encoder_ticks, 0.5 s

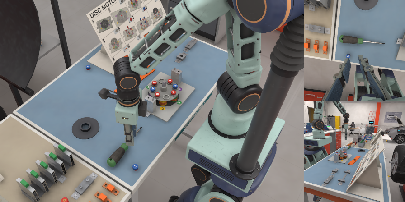R joints -55 6 -11 132 0 43 19, 268 228 142, 1 -1 -100, 42 -91 2, 26. Torso joints 389. Base. Camera -149 731 1039, 37 -55 -75, -82 -57 1
1421,2116,1922,3549,2053,2532,2261,26,389,0,0,2048

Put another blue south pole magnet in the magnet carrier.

1376,2253,1935,3603,2130,2339,2213,26,388,0,0,2048
